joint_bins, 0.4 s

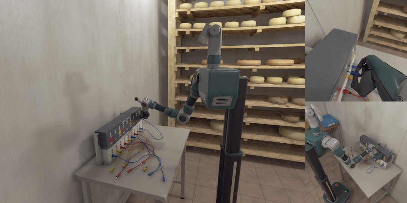R joints 15 15 20 90 -17 -88 100, 519 -468 153, 48 2 -88, -38 -89 -23, 2, tips 18 34 106, 19 57 108, 6 44 65, -10 42 57, -22 41 52. Torso joints 866. Base. Camera 411 1027 733, -1 -96 -27, -100 1 -2

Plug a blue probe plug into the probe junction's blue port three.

129 128 128 127 128 128 128 0 128 128 128 128 128 128 128 128 128 128 128 128 128 128 128 128 128 128 128
